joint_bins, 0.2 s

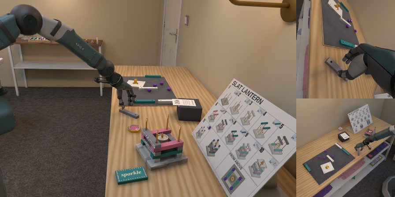R joints -91 54 77 10 -16, 38 706 54, 16 5 -99, -24 97 1, 35, tips 15 22 124, 21 71 125, 4 72 125. Torso joints 615. Base. Camera 936 117 545, -72 58 -39, 61 79 5

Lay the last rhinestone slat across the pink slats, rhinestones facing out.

128 138 124 122 128 93 128 128 128 128 128 128 128 128 128 128 128 128 128
